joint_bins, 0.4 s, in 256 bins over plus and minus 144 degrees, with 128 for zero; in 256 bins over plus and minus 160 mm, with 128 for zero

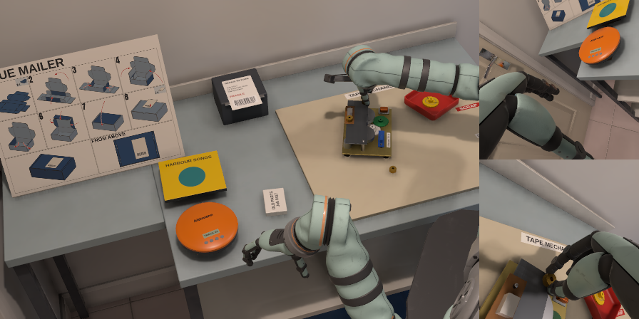R joints 13 47 -8 94 56 -126 138, 408 -516 67, 0 0 -100, 4 -100 0, 0, tips 5 30 105, 19 47 105, 5 37 64. L joints 19 -5 -19 131 43 -146 74, 391 102 194, 0 0 -100, -100 0 0, 81, tips 13 10 103, 18 -89 104, 3 -89 105. Torso joints 330. Base. Camera 83 775 1222, 33 -62 -71, -92 -39 -8

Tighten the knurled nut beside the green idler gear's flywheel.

128 128 128 128 128 128 128 0 129 129 126 127 128 127 128 128 128 128 128 128 128 128 128 128 255 128 128 128 128 128 128 128 128 128 128 128 128 128
